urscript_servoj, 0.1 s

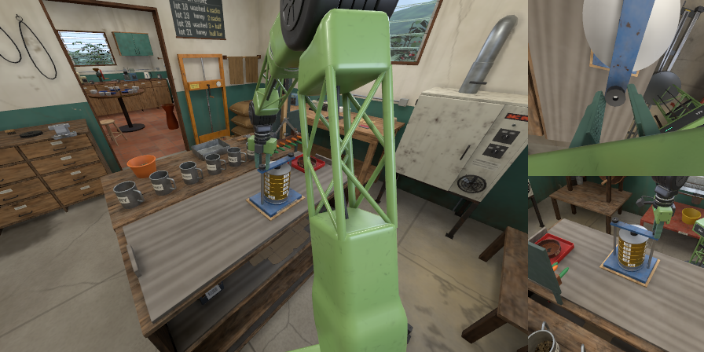R joints -5 21 107 0 51 -143, 741 59 252, 0 0 -100, -52 -85 0, 37. Torso joints 619. Base. Head -10 33. Camera 28 179 681, 83 -15 -55, -18 -98 0
servoj([-0.0865, 0.3726, 1.8722, 0.0014, 0.8955, -2.5043])
rq_move(165)
set_torso([0.619])
set_base([0.000, 0.000, 0.0000])
set_head([-0.1764, 0.5763])

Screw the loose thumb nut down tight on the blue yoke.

servoj([-0.0870, 0.3724, 1.8725, 0.0012, 0.8961, -2.5377])
